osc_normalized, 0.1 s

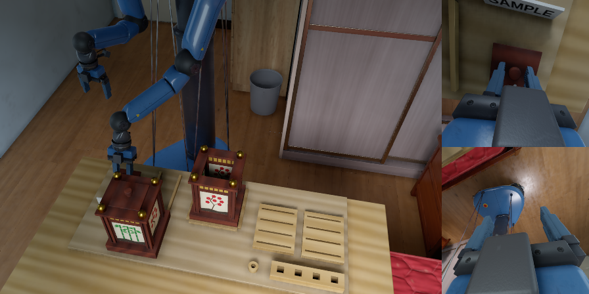R 311 -225 972, 0 0 -100, 0 -100 0, 94. L 536 12 808, 33 7 -94, 21 -98 0, 40. Base. Camera 1237 724 1940, -63 -28 -72, -40 92 0

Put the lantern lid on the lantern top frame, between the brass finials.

[0.000, 0.000, 0.000, 0.000, 0.000, 0.000, -1.00, 0.000, 0.000, 0.000, 0.000, 0.000, 0.000, 0.15, 0.000, 0.000, 0.000]
